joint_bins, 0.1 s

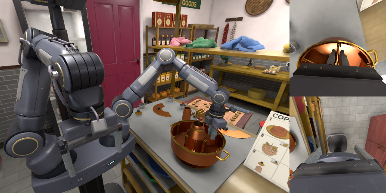R joints 91 -42 99 92 22 84 6, 375 -39 1172, 0 0 -100, 0 -100 0, 110. L joints 62 29 35 85 -37 64 41, 404 524 982, 0 0 -100, 85 -53 0, 16. Torso joints 563. Base. Camera 664 -105 1458, -73 56 -40, 61 79 -1

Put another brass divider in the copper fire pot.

128 128 128 128 128 128 128 255 128 123 129 124 132 135 124 38 128 128 128 128
